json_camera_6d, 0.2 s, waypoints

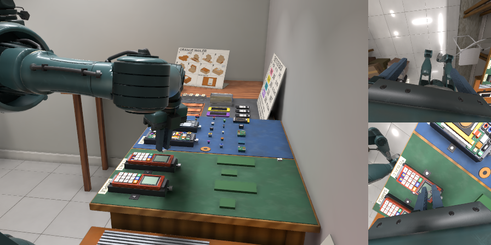R -60 65 890, -13 87 48, 78 -21 59, 12. L -560 -211 1042, 0 94 34, 88 16 -44, 110. Base. Camera 428, 0 -94 -34
{"right": {"position": [-0.060, 0.065, 0.890], "rotation": [-0.611, -0.448, 0.653, 0.782, -0.210, 0.587], "gripper": 0.012}, "left": {"position": [-0.560, -0.211, 1.042], "rotation": [0.470, -0.303, 0.829, 0.883, 0.160, -0.442], "gripper": 0.110}, "base": [0.000, 0.000, 0.000]}

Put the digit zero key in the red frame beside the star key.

{"right": {"position": [-0.106, 0.064, 0.889], "rotation": [-0.806, -0.512, 0.297, 0.490, -0.293, 0.821], "gripper": 0.010}, "left": {"position": [-0.560, -0.211, 1.042], "rotation": [0.470, -0.303, 0.829, 0.883, 0.160, -0.442], "gripper": 0.110}, "base": [0.000, 0.000, 0.000]}
